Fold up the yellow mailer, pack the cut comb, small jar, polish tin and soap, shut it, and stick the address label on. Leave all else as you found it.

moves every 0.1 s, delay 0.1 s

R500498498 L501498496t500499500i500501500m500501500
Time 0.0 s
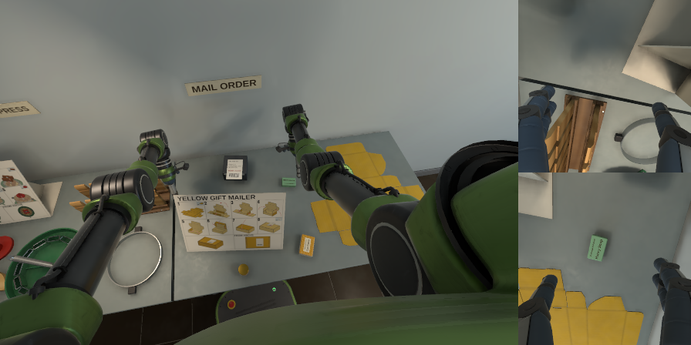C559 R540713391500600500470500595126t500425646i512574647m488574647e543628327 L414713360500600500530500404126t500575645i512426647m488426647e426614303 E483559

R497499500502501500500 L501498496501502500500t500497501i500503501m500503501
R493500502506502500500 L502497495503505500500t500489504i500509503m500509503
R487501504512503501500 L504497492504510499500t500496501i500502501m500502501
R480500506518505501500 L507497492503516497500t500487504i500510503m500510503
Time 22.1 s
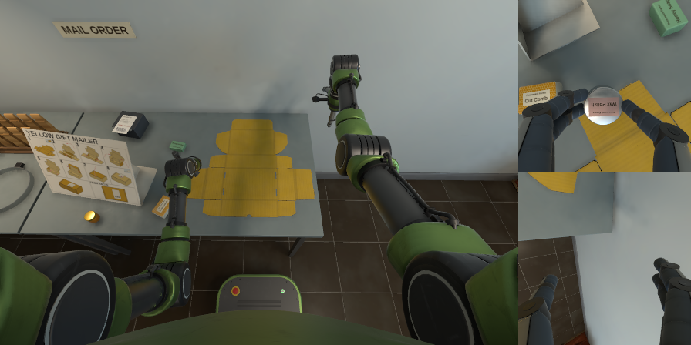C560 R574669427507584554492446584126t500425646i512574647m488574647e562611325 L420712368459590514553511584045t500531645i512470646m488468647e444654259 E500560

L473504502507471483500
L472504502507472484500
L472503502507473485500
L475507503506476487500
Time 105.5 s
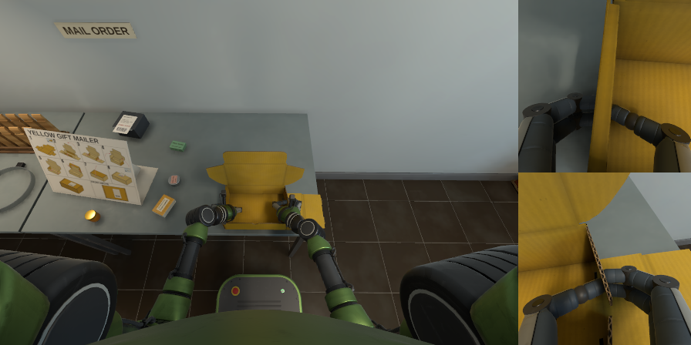C560 R531722345506564576600499492000t500493626i512506628m488508632e561652224 L467728339493587549600508501007t500512629i512489630m488489630e444654230 E500560

Lm500501500
R500502499 Li500501500
Rt500511492i500491495m500487491 Lt500495497i500503498m500503499
R500502500t500503498i500497499m500496498 L500503499t500489492i500508495m500508496
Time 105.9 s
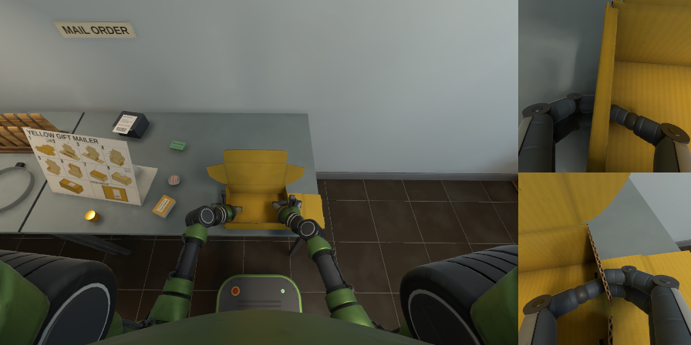C560 R531722345506563577600499492000t500493626i512506628m488508632e561652223 L467728339494585553600507500007t500512629i512488630m488488630e444653228 E500560

R500501500t500499500i500501500m500501500 L500505499504500499500t500483487i500514492m500513493
R500500500t500498500i500502500m500502500 L500507498505500499500t500482486i500515491m500514492
R500499500500500500500t500500499i500501500m500500499 L500508498506500498500i500515491m500514492
R500498500t500499500i500501500m500501500 L500509498506501499500t500482487
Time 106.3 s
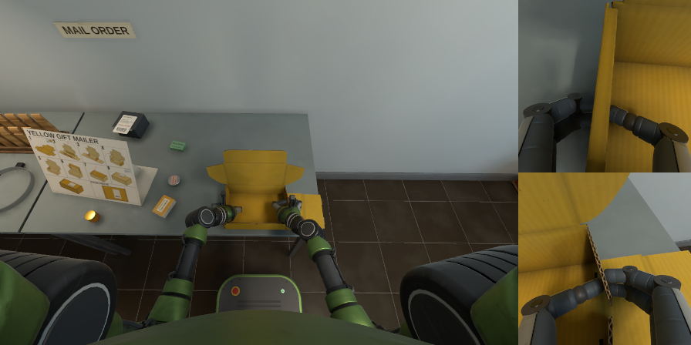C560 R531722345506563577600500492000t500491626i512507628m488510633e561652223 L467728339494584553600507501003t500510628i512489629m488489629e444653228 E500560

R500495500t500495500i500506500m500506499 Lt500482486
R499489500t500486502i500513501m500513498 L500510498
R499481500t500491502i500507501m500507498
R499470500t500490503i500509502m500508499
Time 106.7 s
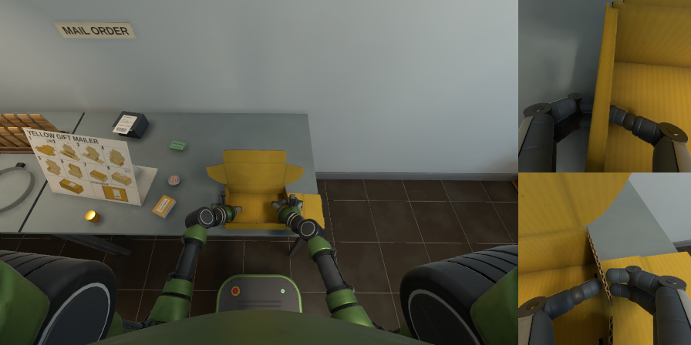C560 R531720345506563577600500492016t500483627i512515629m488517631e561652222 L467728339494584554600507501003t500509628i512489629m488489629e444653228 E500560

R501462499499500501500i500506501
R508464497496497503500t500495501i500507501m500505500
R517471494491494506500t500496501i500506501m500505500
R530484489484490511500t500496500i500506500m500505499
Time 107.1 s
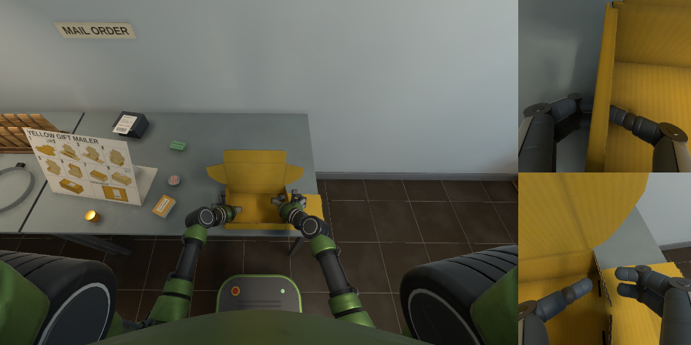C560 R532709344505564576600501493029t500476629i512522630m488522631e561651219 L467728340494584554600507501003t500509628i512489629m488489629e444653228 E500560

R540493485478486515500t500496500i500505500m500504500
R545500483476484518500t500496500i500505500m500504500 L500509498506501498500
R547505484476484518500t500496500i500504500m500504500 L500509498506501497500
R546515488477486517500t500497500 L500509498506501495500
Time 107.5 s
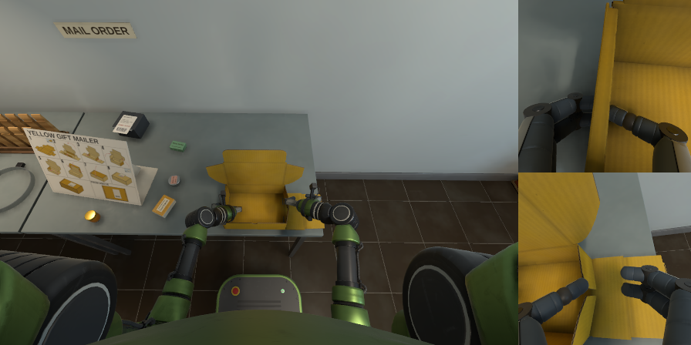C560 R545706339479580556598520508040t500471629i512528631m488528631e550653229 L467728340494584553600506501003t500509628i512489629m488489629e444653228 E500560

R544525493480489515500t500497500i500503500m500503500 L500509498506501493500
R541535498482492513500 L500509498506502492500
R537540501485495512500t500498500 L500509498506501492500
R531536503487496509500m500501500
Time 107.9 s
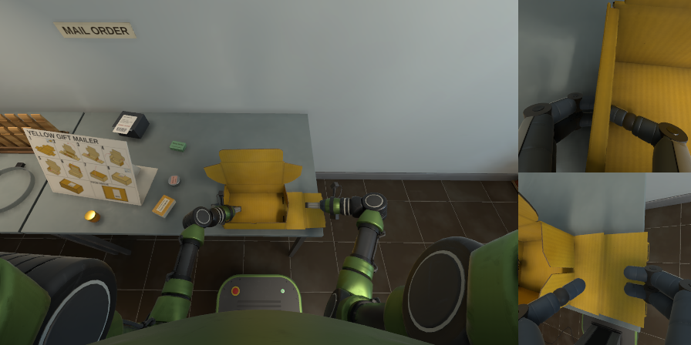C560 R560715335458585533591540513047t500468629i512531631m488531631e558655249 L467728339500585553600499501003t500509628i512489629m488489629e445653228 E500560

R523528502491498507500
R513515501
R505507500
hold
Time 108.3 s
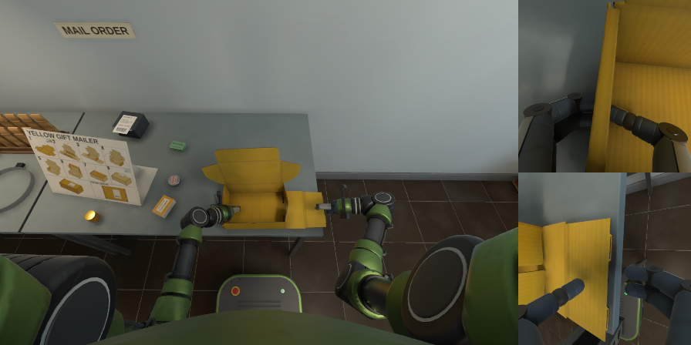C560 R567724335450583523587549511048t500467629i512532631m488532631e564654258 L466728339502585553600496501003t500509627i512489629m488489629e445653228 E500560

hold
hold
hold
R499500500499499500500
hold
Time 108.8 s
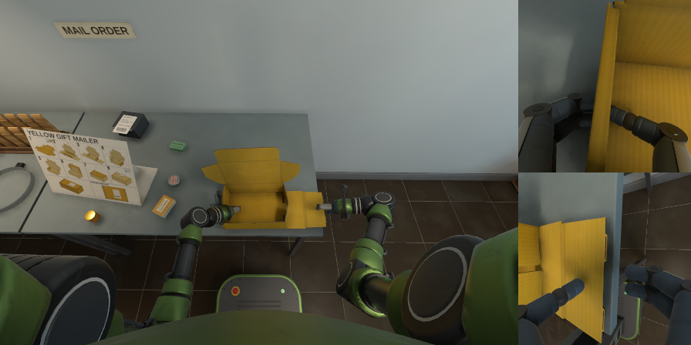C560 R568724336450584523587548511048t500467629i512532631m488532631e565654259 L467728339502585553600496501003t500509628i512489629m488489629e445653228 E500560

R499500501
hold
hold
hold
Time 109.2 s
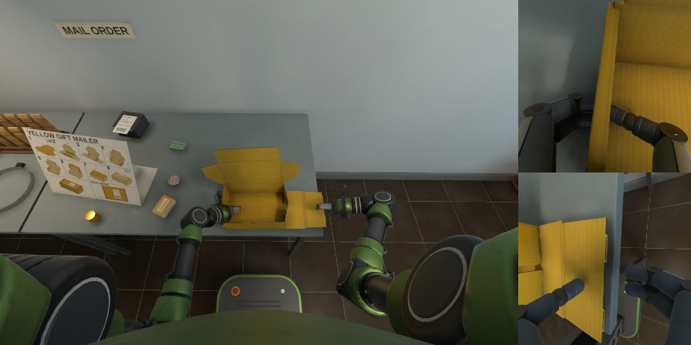C560 R567724336450584522587549511048t500467629i512532631m488532631e565654260 L467728339502585553600496501003t500509628i512489629m488489629e445653228 E500560

R493500500
R485499500
R475499500500501500500 L501509498506501500500
R470497499 L501509498506501502500
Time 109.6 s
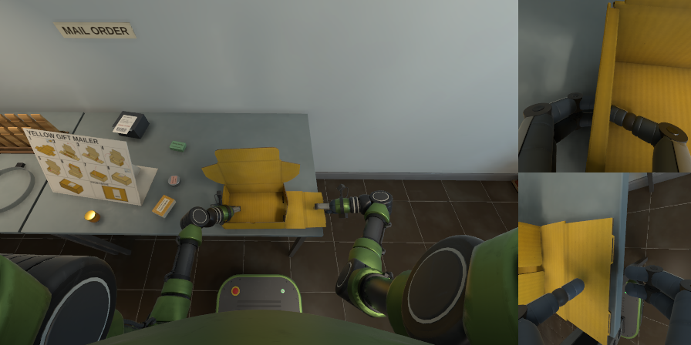C560 R563724336450584522587549511048t500467629i512532631m488532631e563654258 L467728339502585553600497501003t500509628i512489629m488489629e445653228 E500560

R472489500501501498500 L501510498506501505500
R477479499500501496500 L501509498506501507500
R483470500500502494500 L501509498506501506500
R484465500500502494500 L501509498
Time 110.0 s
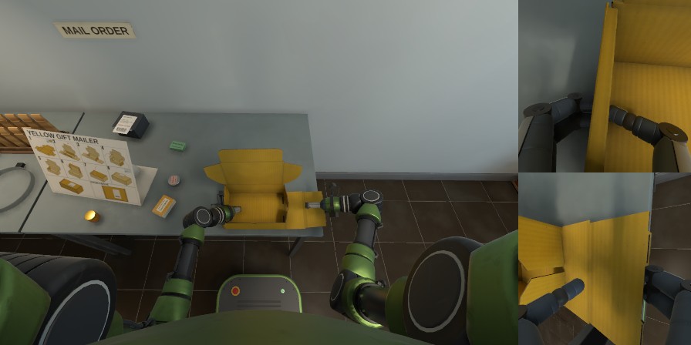C560 R555718336454586523589545509048t500467629i512532631m488532631e558655251 L467728339496584554600504500003t500509627i512489629m488489629e444653228 E500560

R482465500 L501509498506500501500
R478466500
R475468500500500499500
R473470500 L501507497501501500500
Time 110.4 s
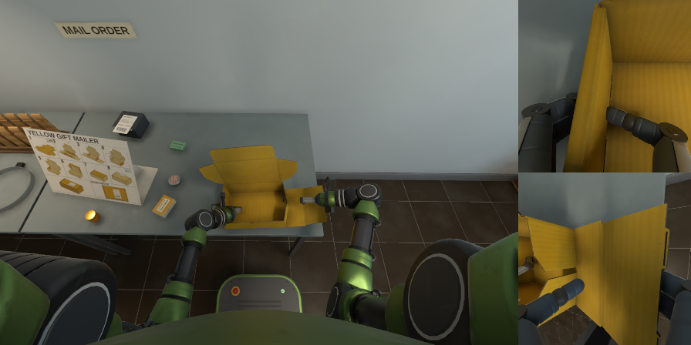C560 R550708336458588524591541508049t500467629i512533631m488532631e556655246 L467728340495582557600505501003t500508625i512487630m488489628e444653227 E500560

R471471501
R469474500i500497499
R467477500
R465481500i500496499
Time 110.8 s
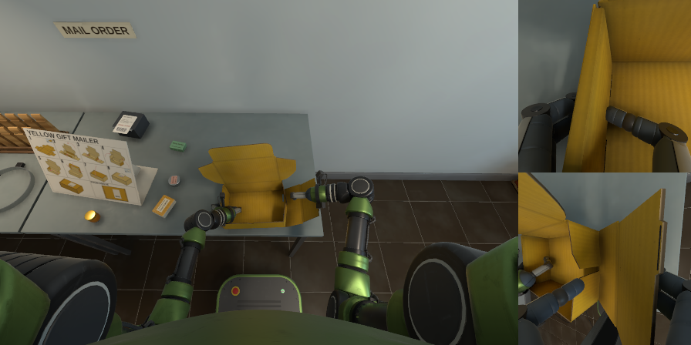C560 R540698336459588523591540508049t500467629i512534631m488532631e555655242 L467728340496582558600505500003t500508625i512487630m488489628e444653226 E500560

R463485501
R461488501i500497500
R460493501
R461498501
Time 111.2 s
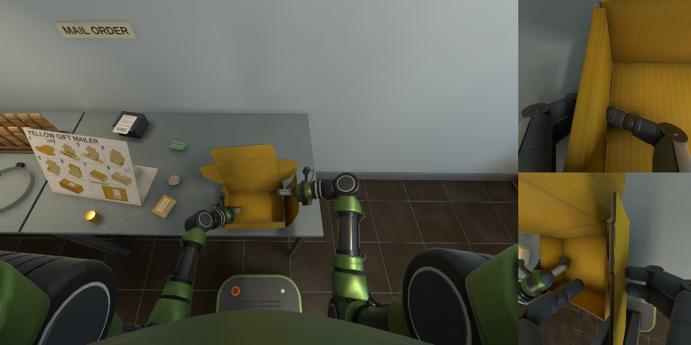C560 R525692336459588523591540508048t500467629i512532630m488532631e556655239 L467728340495581558600505501003t500508625i512487630m488489628e444653226 E500560

R462506501
R464514500
R468522500i500501500
R470528501
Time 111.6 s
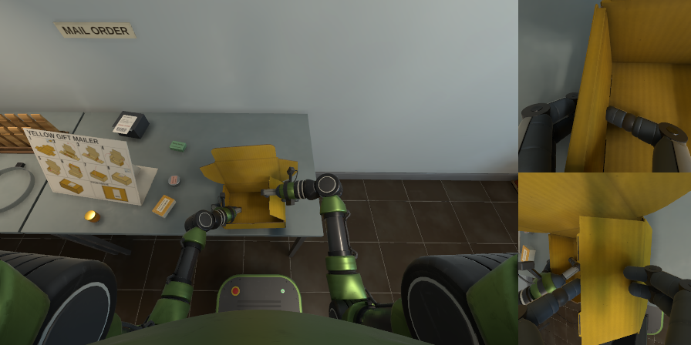C560 R512696337459588523591540508050t500466629i512530630m488537630e557655240 L467728340495581558600506501003t500508625i512487629m488488628e444653227 E500560

R472532501m500494500
R478528501m500495501 Lt500485489
R497508500
R518485500
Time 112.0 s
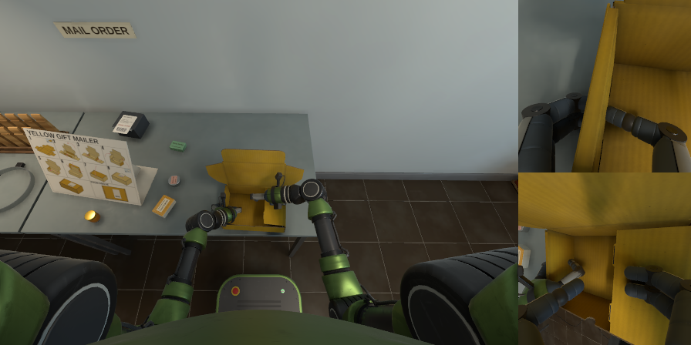C560 R505704337459588523591540508047t500467629i512531630m488530630e557655241 L467728340493581558600507502003t500507625i512488629m488487628e444653226 E500560

R537472501m500500501
R547472503
R555480504m500503501
R560488503
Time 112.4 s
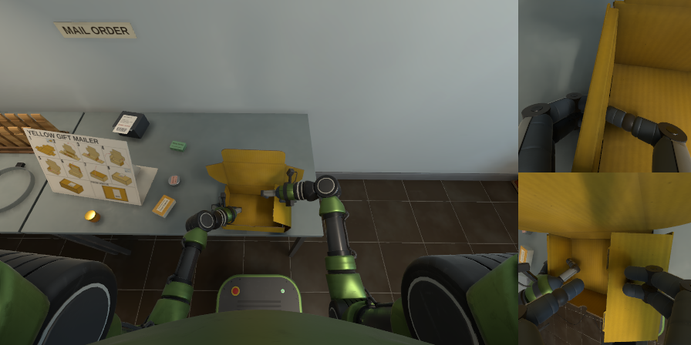C560 R520695338458588524591541508047t500467629i512531630m488529631e556655240 L467728340494581558600507501003t500507625i512488629m488488628e444653226 E500560

R564494501500500500500m500503501
R566498500
R566500499m500501500
R566503499m500500499
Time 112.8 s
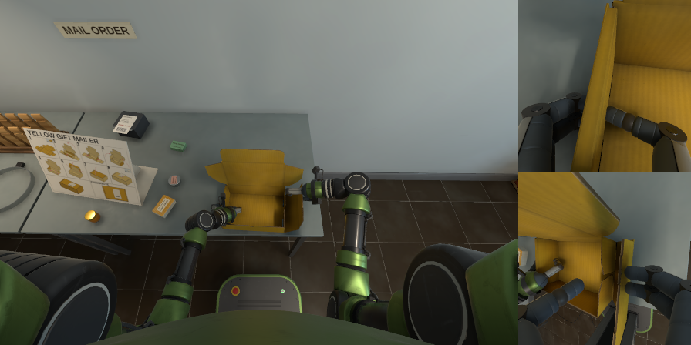C560 R539694338458587524591542508048t500467629i512532630m488532632e556655242 L467728340495581558600506501003t500507625i512488629m488488628e444653226 E500560

R563507498501502499500
R559514498502504499500
R545527498501503499500
R530540499499500499500
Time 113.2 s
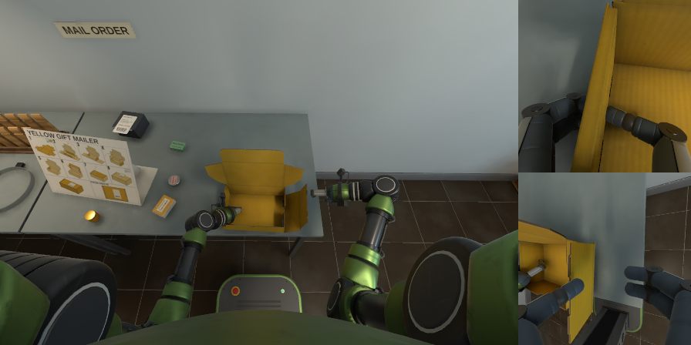C560 R562698337458587527591541506048t500467629i512532630m488532631e558655249 L467728340495581558600506501003t500507625i512488629m488488628e444653226 E500560

R514542500498498499500
R504536500498497499500
R499522500
hold
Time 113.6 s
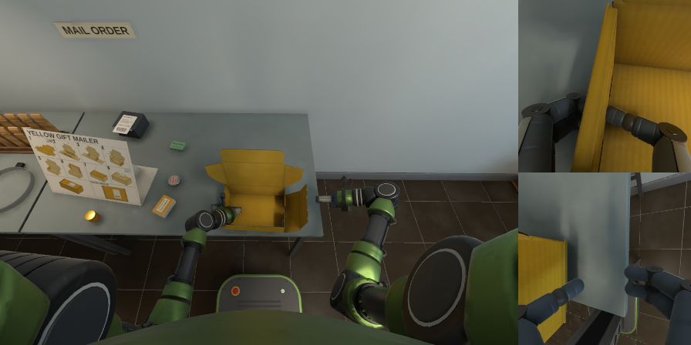C560 R565711337458588524591541508048t500467629i512532630m488532631e560655253 L467728339495581558600506501003t500507625i512488629m488488628e444653226 E500560

R499503500
hold
hold
R492499499
R482498497500501500500
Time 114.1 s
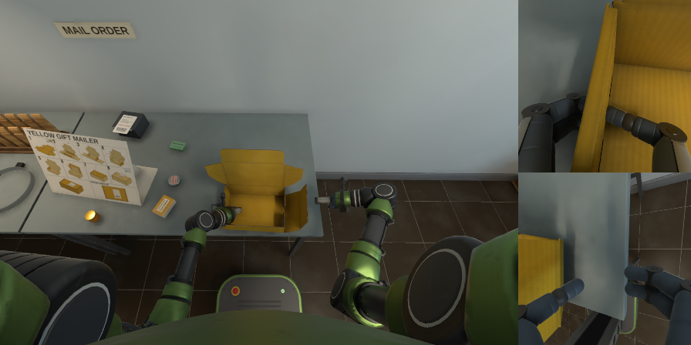C560 R565712337458588524591541508048t500467629i512532630m488532631e560655253 L467728340495581558600506501003t500507625i512488629m488488628e444653226 E500560

R469498494500502500500
R460498492500504500500
R454497491500504500500
R452497491500504501500
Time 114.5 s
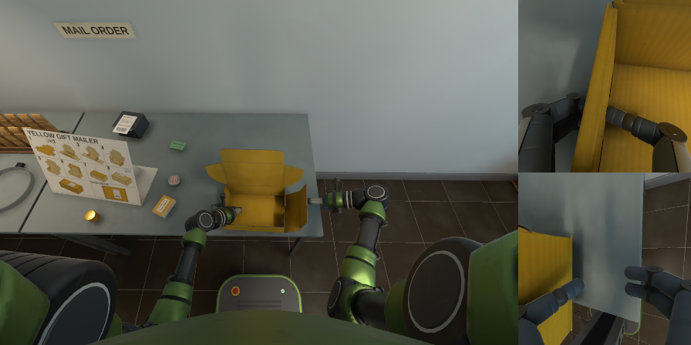C560 R557712336459588524591541506048t500467629i512532630m488532631e557655248 L467728339495581558600506501003t500507625i512488629m488488628e444653226 E500560

R452498493501504501500
R452499495501504501500
R454500497
R455502500
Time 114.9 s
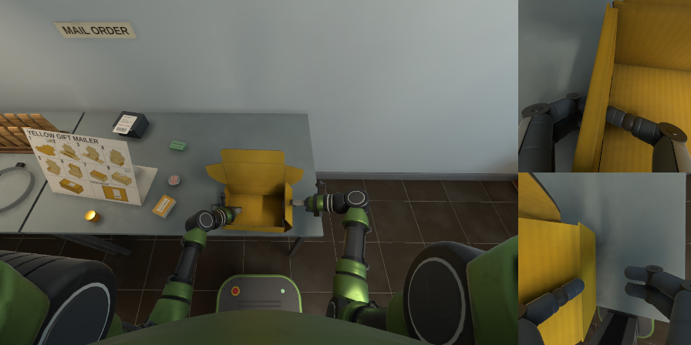C560 R538711334460588527591541501047t500467629i512532630m488532631e554655236 L467728340494581558600506501003t500507625i512488629m488487628e444653226 E500560

R460505502
R462511503500500500500t500491504
R468518503500500498500t500485507
R477522503499501495500t500492504i500499500m500499500
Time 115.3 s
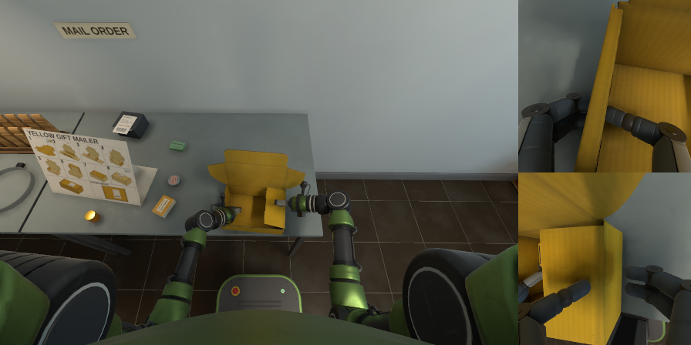C560 R524713334460588527591541501045t500470628i512532630m488532631e555655235 L466728340494581558600507501003t500507625i512488629m488487629e444653227 E500560

R488524501499503491500t500496503
R494525499498504487500t500503500i500496500m500496500
R496525498498504484500t500506498
R498523498498504484500t500507497m500494499
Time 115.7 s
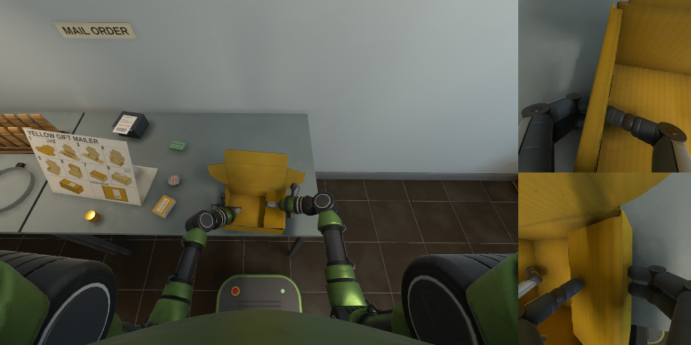C560 R521720335472592527595530497053t500465630i512534630m488535630e557655236 L466728340494581558600507501003t500507625i512488629m488487629e443653227 E500560

R499519499499504485500i500494499m500494499
R499515499499503486500i500494499m500493499
R500513498499503487500t500502500i500494499
R501511498498503489500i500494499
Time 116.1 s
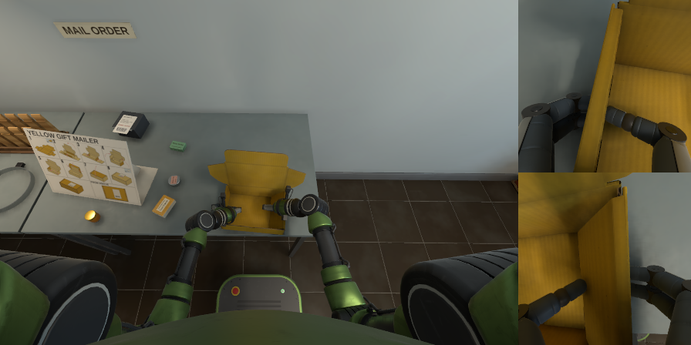C560 R521725334488596527599514493045t500470628i512533630m488533630e558655235 L467728340494581558600507501003t500507625i512488629m488487629e444653226 E500560

R502510497498503491500t500502500i500494499m500494499
R503507497499502493500t500502500i500494499m500494499
R505504497t500504499i500493499m500493499
R506502498t500505499i500493499m500493499
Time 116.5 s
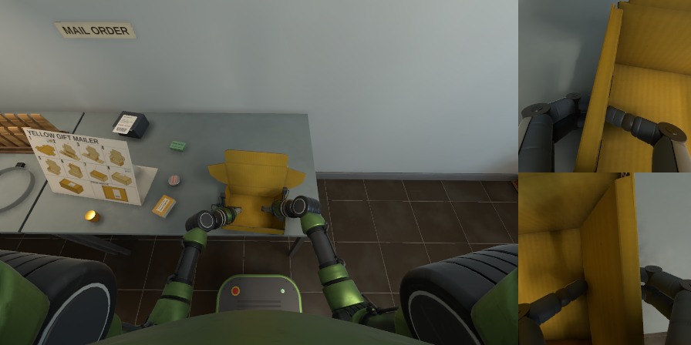C560 R523728333501597525599502490040t500472628i512529629m488529629e559655236 L467728340494581558600507501003t500507625i512488629m488487629e444653226 E500560

R505500499499501499500t500505499i500493500m500493500
R504499499t500506498i500494499m500494499
R502497500t500507498i500494499m500494499
R501497500t500508498i500494499m500494499
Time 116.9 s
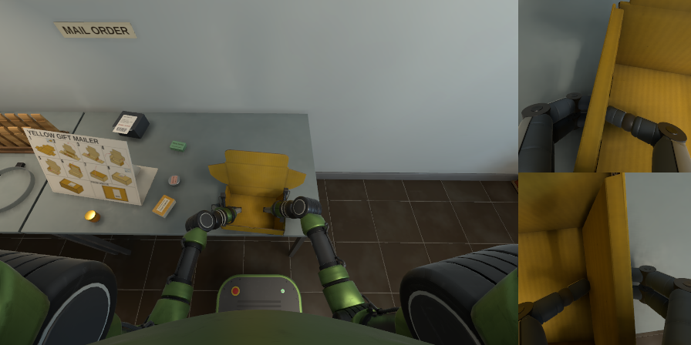C560 R524728333502597525599500489032t500475627i512524629m488524629e559655235 L467728340494581558600507501003t500507625i512488629m488487629e444653226 E500560

R500497500t500507498i500494499m500494499
R500497500t500507498i500493499m500493499
Rt500507498i500492498m500492498
Rt500508497i500491497m500491497
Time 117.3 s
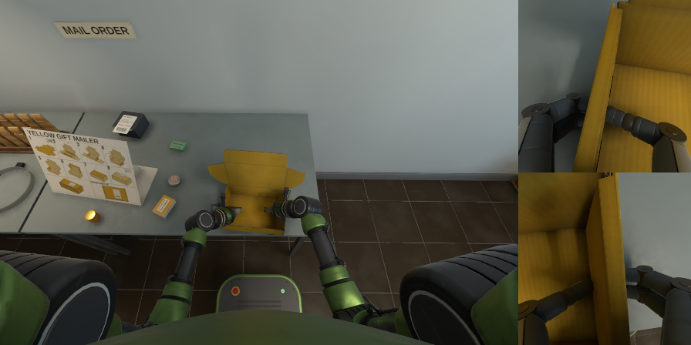C560 R525727333503597525599500489024t500480627i512521629m488521629e559655235 L467728340495581558600506500003t500507625i512488629m488487629e444653226 E500560

Rt500508497i500490497m500490497
Rt500509497
Rt500509496i500490496m500490496
Ri500489496m500489496
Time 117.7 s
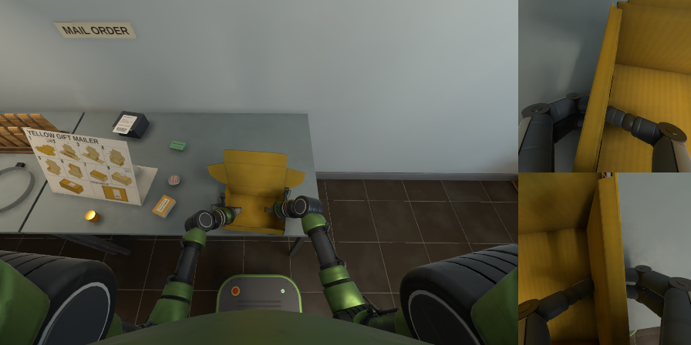C560 R525727333502597525599500489022t500481628i512520629m488520630e559655235 L467728340495581558600506500003t500507625i512488629m488487629e444653226 E500560

Rt500510495m500489495
Ri500489495m500488495
hold
Rt500511494i500488495
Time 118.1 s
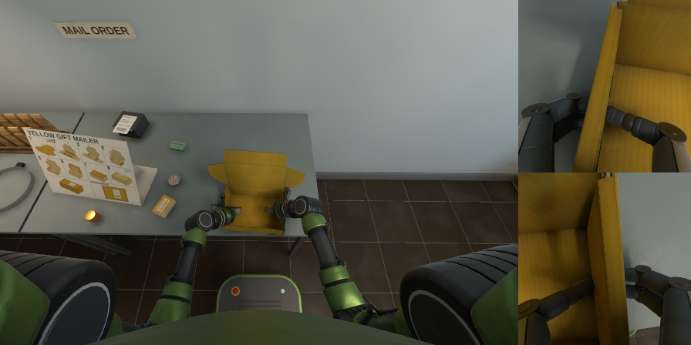C560 R525727333502597525599500489022t500481628i512520629m488520630e559655235 L467728340495581558600506500003t500507625i512488629m488487629e444653226 E500560

hold
Rt500512493i500487494m500487494
R498502500
R498503500
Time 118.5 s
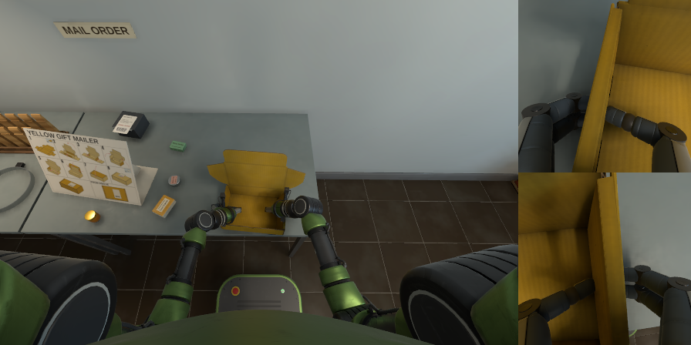C560 R525727333503597525599500489019t500483627i512519629m488519629e559655235 L467728340495581558600506500003t500507625i512488629m488487629e444653226 E500560

R498505500i500487494m500487494
Ri500486494m500486494
R497500501t500509495m500486493
R496496501
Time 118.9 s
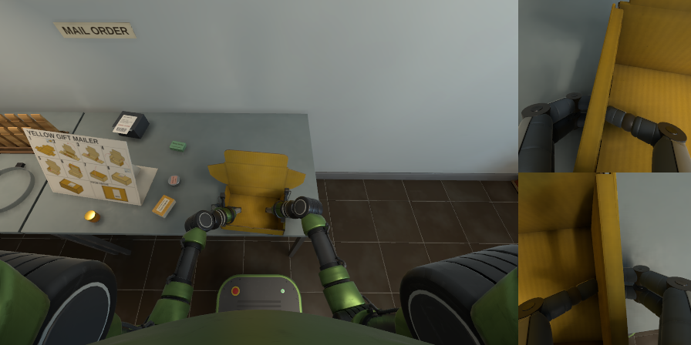C560 R525728333503597525599500489015t500486626i512518628m488518629e559655235 L466728340494581558600506501003t500507625i512488629m488486629e444653226 E500560

R496494501t500509495i500487493
R496494500i500486493m500486493
hold
R496497501m500486493
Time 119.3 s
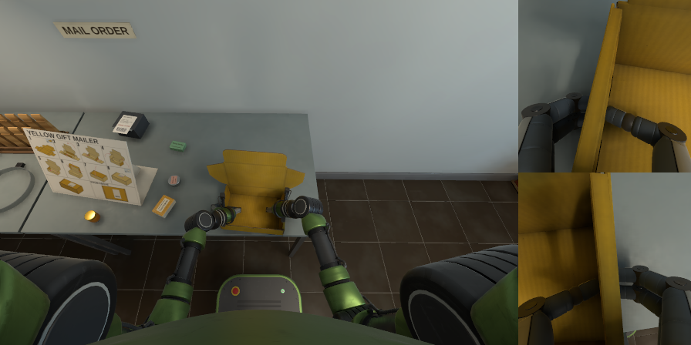C560 R525727333503597525599500489012t500488625i512517628m488517628e559655235 L466728340495581558600506500003t500507625i512488629m488487629e444653226 E500560

R496498501
Rt500507496
hold
hold
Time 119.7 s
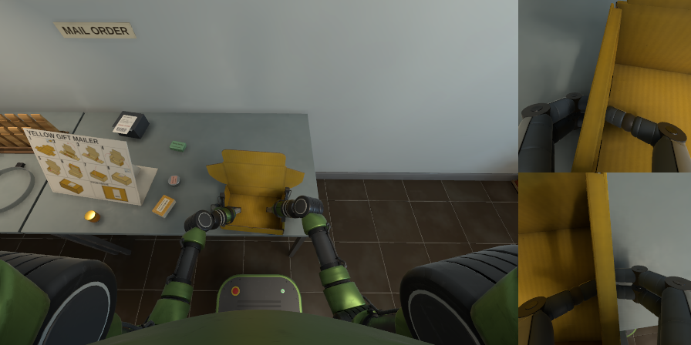C560 R525726333503597524599500489011t500489625i512516628m488516628e559655235 L466728340495581558600506500003t500507625i512488629m488487629e444653226 E500560

R495500501500500499500
R495501501500500498500
R495503501500501497500
R495504501500501497500
R495503501500500499500t500506497i500486493
